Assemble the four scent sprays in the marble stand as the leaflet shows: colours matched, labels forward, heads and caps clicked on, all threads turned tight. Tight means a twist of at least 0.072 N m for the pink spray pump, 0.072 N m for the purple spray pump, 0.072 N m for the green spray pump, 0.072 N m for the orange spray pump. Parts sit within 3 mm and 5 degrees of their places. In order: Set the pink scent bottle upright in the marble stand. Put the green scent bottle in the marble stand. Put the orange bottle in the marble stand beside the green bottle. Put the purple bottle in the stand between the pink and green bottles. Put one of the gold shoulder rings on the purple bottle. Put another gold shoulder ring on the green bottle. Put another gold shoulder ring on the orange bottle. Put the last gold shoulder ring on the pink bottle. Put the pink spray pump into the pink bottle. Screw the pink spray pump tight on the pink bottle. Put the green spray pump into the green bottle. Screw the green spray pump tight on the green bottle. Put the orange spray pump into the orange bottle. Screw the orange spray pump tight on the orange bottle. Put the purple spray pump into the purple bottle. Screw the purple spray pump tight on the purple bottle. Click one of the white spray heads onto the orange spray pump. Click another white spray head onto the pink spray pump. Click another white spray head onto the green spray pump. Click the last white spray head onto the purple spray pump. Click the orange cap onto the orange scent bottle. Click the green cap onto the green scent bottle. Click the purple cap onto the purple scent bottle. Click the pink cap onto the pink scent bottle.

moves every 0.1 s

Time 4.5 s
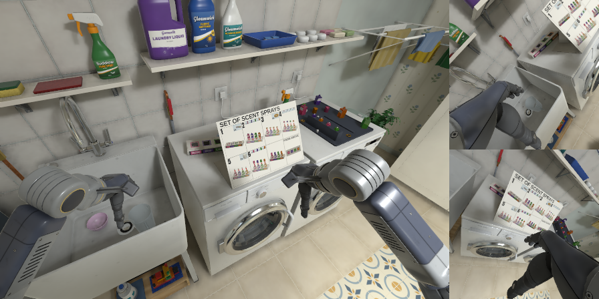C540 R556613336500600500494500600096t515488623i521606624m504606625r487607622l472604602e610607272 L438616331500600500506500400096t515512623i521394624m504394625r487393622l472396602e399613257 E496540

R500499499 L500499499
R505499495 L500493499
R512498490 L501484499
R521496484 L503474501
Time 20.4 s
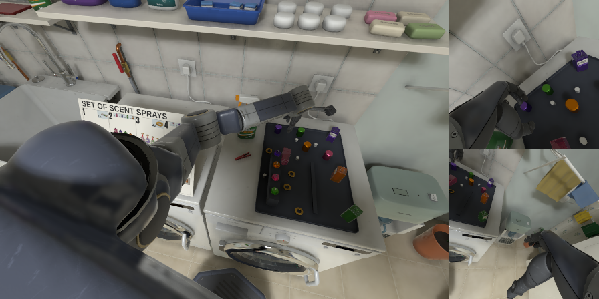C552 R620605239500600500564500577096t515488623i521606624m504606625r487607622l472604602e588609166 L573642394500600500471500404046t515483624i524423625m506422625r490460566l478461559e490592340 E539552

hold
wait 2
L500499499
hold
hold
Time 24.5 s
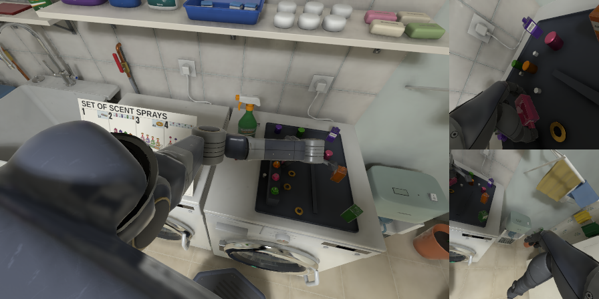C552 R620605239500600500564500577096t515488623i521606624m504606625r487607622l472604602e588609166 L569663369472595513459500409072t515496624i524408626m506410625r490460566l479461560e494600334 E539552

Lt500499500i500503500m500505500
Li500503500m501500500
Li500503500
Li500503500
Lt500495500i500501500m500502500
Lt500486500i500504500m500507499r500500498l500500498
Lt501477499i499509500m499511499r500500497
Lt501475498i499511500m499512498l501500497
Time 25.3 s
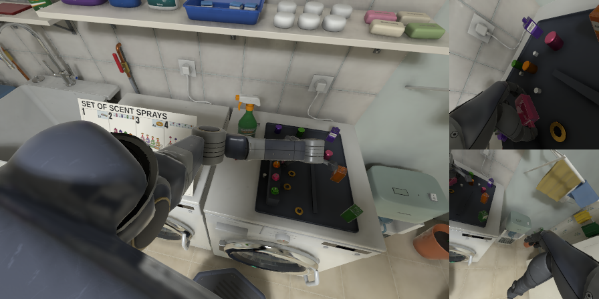C552 R620605239500600500564500577096t515488623i521606624m504606625r487607622l472604602e588609166 L569663369472595513459500409068t516494624i524411626m506411625r490460564l478460558e494600334 E539552

Lt501475498i499513500m500514498r500500497
Lr500500497l501499498
Ll501500498
Lr500500497l500500498
L500499499
L502494498r500499497l500500498
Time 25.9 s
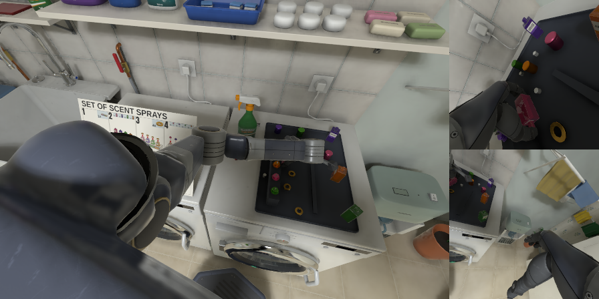C552 R620605239500600500564500577096t515488623i521606624m504606625r487607622l472604602e588609166 L569663369472595513459500409068t516494624i524411626m507411625r490460560l479460554e494600334 E539552

L505489496
L509484491t500476498r500499498l500499498
L512482485
L514481478
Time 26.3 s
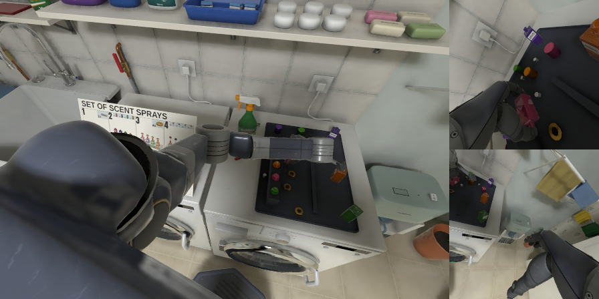C552 R620605239500600500564500577096t515488623i521606624m504606625r487607622l472604602e588609166 L573657365472595513459500409068t515494624i524411626m507411625r490459557l478459552e497598334 E539552

L515482473t501476498r500499499l500499499e518492497
L516489466
L516496460
L516499458r499499499
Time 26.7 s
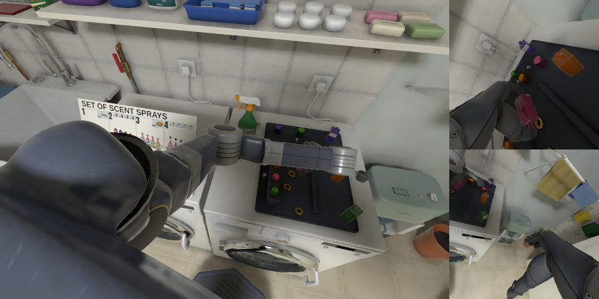C552 R620605239500600500564500577096t515488623i521606624m504606625r487607622l472604602e588609166 L580652351472595513459500409068t515494624i524411626m507411625r490458556l478458551e505597331 E539552

L516500458
L515500458e524499483
L515499459e524497482
L515500462e523497481
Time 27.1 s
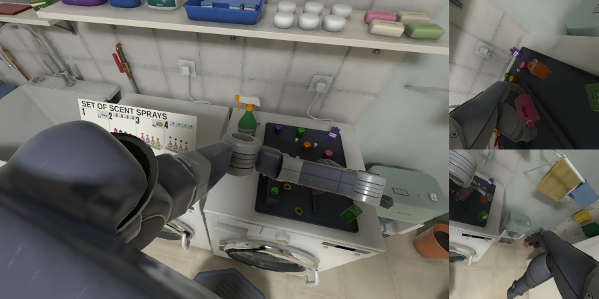C552 R620605239500600500564500577096t515488623i521606624m504606625r487607622l472604602e588609167 L587652332472595513459500409068t515494624i524411626m507411625r490458556l478458551e515597323 E539552

L514503466e521498481
L511510475
L509515483
L506514489
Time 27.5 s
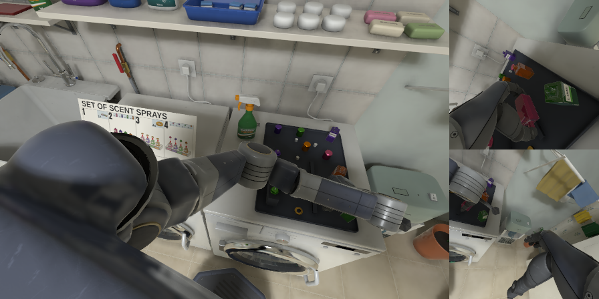C552 R620605239500600500564500577096t515488623i521606624m504606625r487607622l472604602e588609167 L593657321472595513460500409068t515494624i524411626m507411625r490458556l478458551e522597316 E539552

L504510493
L501505496
hold
L499499500
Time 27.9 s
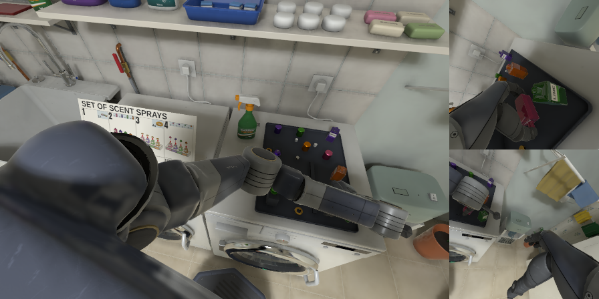C552 R620605239500600500564500577096t515488623i521606624m504606625r487607622l472604602e588609167 L594660319472595513459500409068t515494624i524411626m507411625r490458556l478458551e524598313 E539552

hold
hold
hold
L499499505500497500500
L499498511500494500500
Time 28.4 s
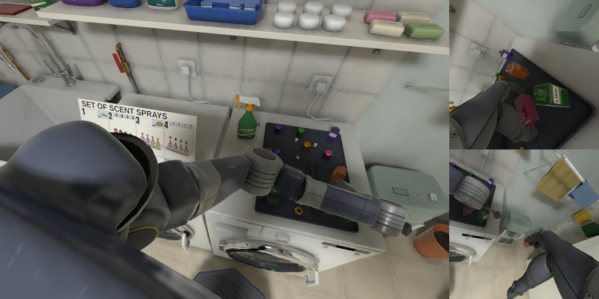C552 R620605239500600500564500577096t515488623i521606624m504606625r487607622l472604602e588609167 L594660320471595512462500407068t515494624i524411626m507411625r490458556l478458551e524597313 E539552

L500498515500492500500
L500498517500491500500
L500498517500490499500
L500498516500491499500
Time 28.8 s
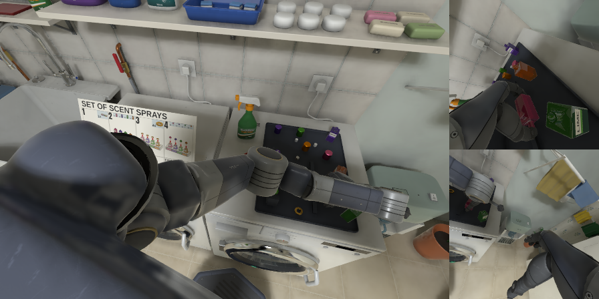C552 R620605239500600500564500577096t515488623i521606624m504606625r487607622l472604602e588609167 L595659327470595507476500403068t515494624i524411626m507411625r490458556l478458551e526595311 E539552

L500502511500494500500
L499506506t502476498m499513499r500499500
L498507502
L498506500
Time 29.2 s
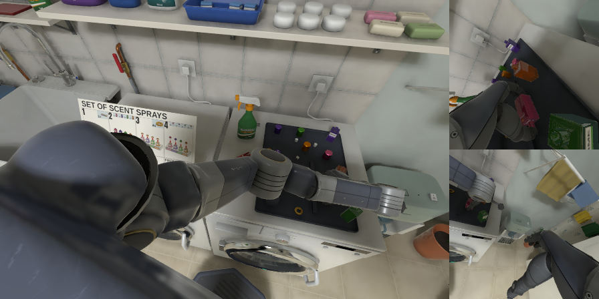C552 R620605239500600500564500577096t515488623i521606624m504606625r487607622l472604602e588609167 L595662330470595506479500402068t516494624i524411626m506411625r490457556l478458551e528595309 E539552

L499503499
L499500500
L499499500500499500500
hold
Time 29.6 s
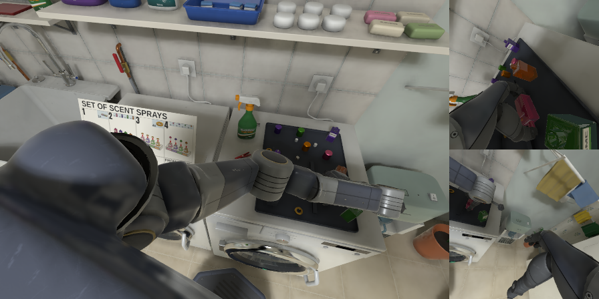C552 R620605239500600500564500577096t515488623i521606624m504606625r487607622l472604602e588609167 L595663330470595506480500402068t516494624i523411626m506411625r490457556l478458551e529595308 E539552

hold
Lt501482499i500509500m500510499
Lt500494500i500503500m500503500
Lt500501500i500499500m500499500
Lt500502500i500498500m500498500
Lt500503500i500497500m500497500
Lt500504500i500496500m500496500
Lt499505500i500495500m500496500r500502503l501502502
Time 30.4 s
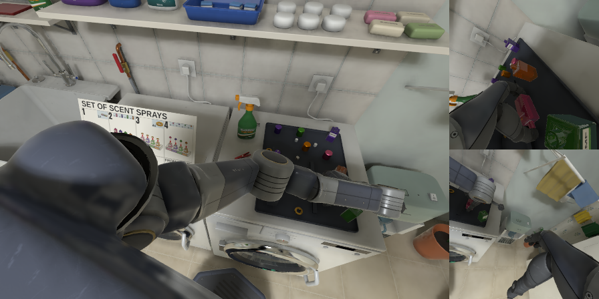C552 R620605239500600500564500577096t515488623i521606624m504606625r487607622l472604602e588609167 L595663330470595506480500402076t516498624i524407626m506408626r490457556l478458551e529595308 E539552

Li500498500r500503504l501503503
Lr500501505l501502505
Lr500501503
Lr500500502l500500503
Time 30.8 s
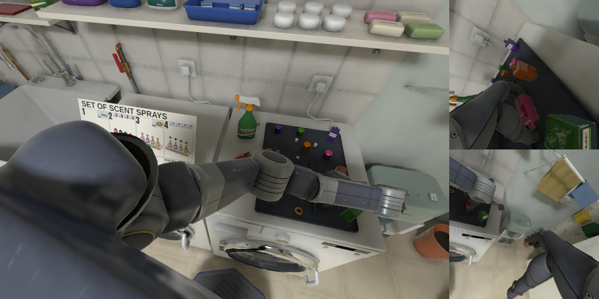C552 R620605239500600500564500577096t515488623i521606624m504606625r487607622l472604602e588609167 L595663330470595506480500402082t515502624i523405626m506405626r490459561l479461556e529595308 E539552

Lr500500502
Lr500500502l500500502
Lr500500502
L498499500r500500502l501500502
L497494500r500500502
L496489501r500500502
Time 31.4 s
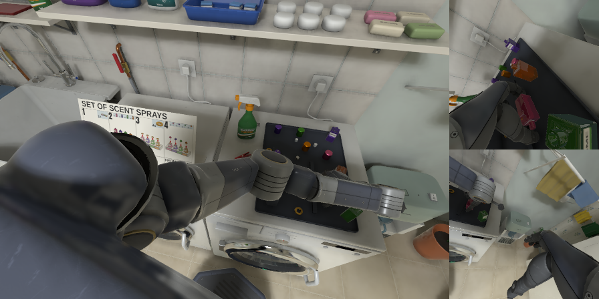C552 R620605239500600500564500577096t515488623i521606624m504606625r487607622l472604602e588609167 L595662330470595506480500402082t515502624i523405626m506405626r490459565l479461559e528595309 E539552

L495484501
L494480501
L494480501
L495483501e497494509
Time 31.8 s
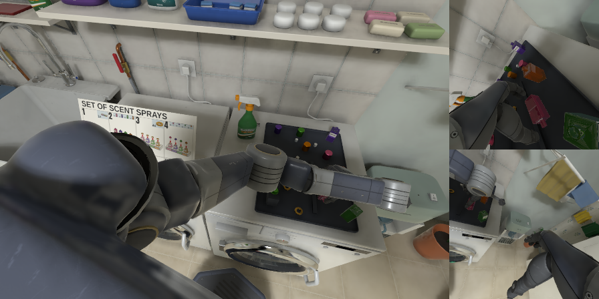C552 R620605239500600500564500577096t515488623i521606624m504606625r487607622l472604602e588609167 L594654330470595506480500402082t515502624i523405626m506405626r490460566l479461559e526594313 E539552

L496490500e499495506
hold
hold
hold
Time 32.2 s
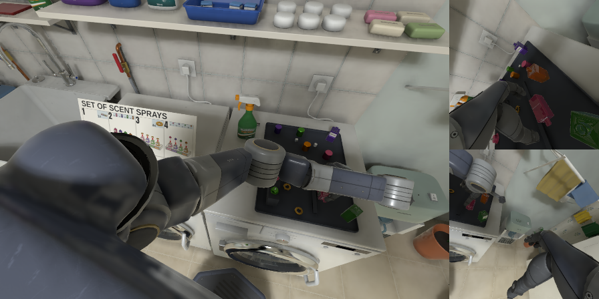C552 R620605239500600500564500577096t515488623i521606624m504606625r487607622l472604602e588609167 L593652330470595506480500402082t515502624i523405626m506405626r490460566l479461559e525593315 E539552

L499498499501504500500t500491500i500507500m500508500
L498497499502508501500t500487500i500511500m500512500
L498496499502511501500t500488500i500511500m500512500
L498496498503513502500t500489500i500511500m500511500
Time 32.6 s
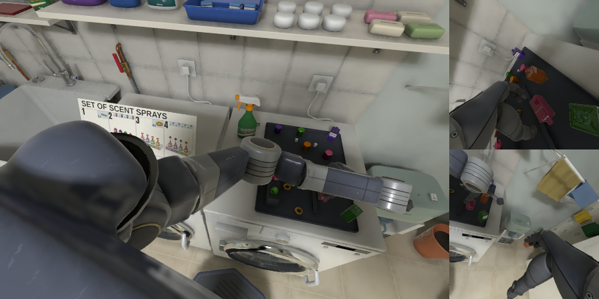C552 R620605239500600500564500577096t515488623i521606624m504606625r487607622l472604602e588609167 L593650330470594513467502406058t515490624i523417626m506417626r490460566l479461559e524593317 E539552

L498496498503515502500t500497500i500501500m500502500
L498495498503516502500t500489499i500504499m500505498r500500498l500499498
L497494498503516502500t500497500i500503500m500502500r500500501l500500501
L497495498503516502500t500494499i500506499m500505499r500500499l500500499
